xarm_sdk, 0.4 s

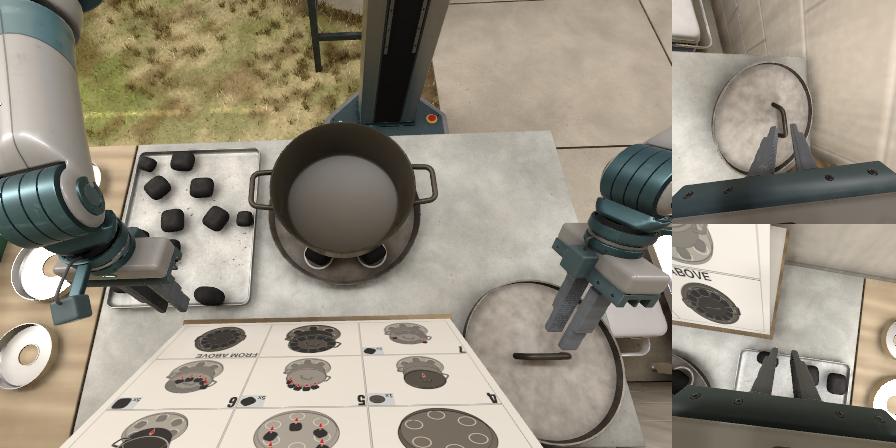R 759 -493 898, 26 0 -97, 0 -100 0, 24. L 822 135 887, 64 -7 -76, 77 3 64, 24. Camera 824 -205 1426, -34 -2 -94, 2 100 -3
right.set_servo_cartesian([759.5, -492.5, 897.6, -179.9, -15.1, 0.2])
right.set_gripper_position(157)
left.set_servo_cartesian([821.7, 135.0, 886.7, 140.0, 4.3, 88.5])
left.set_gripper_position(157)

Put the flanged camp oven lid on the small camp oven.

right.set_servo_cartesian([759.8, -491.7, 898.0, -179.9, -15.0, 0.2])
right.set_gripper_position(363)
left.set_servo_cartesian([844.8, 134.1, 862.6, 140.0, 4.2, 88.0])
